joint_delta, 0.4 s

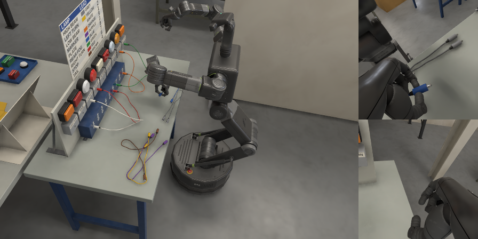R joints 125 73 -93 121 -104 89 -88, 448 -320 280, 22 27 -94, 78 -63 0, 12, tips 17 28 106, 17 66 108, 6 44 74, -10 40 66, -21 39 59. L joints 104 10 -117 90 -54 97 62, 360 89 43, 9 26 -96, 97 -25 3, 2, tips 18 -35 106, 18 -57 108, 6 -45 62, -10 -42 56, -22 -42 51. Torso joints 277. Base. Camera 57 1428 1299, 8 -68 -73, -98 -20 8

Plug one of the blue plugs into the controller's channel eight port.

R495501497503496496503499t499499500i500500500m500500500r500500500l500500500 L544404511394388579275498t501488493i503512493m500500501r500499499l500500500 T503 B500500500
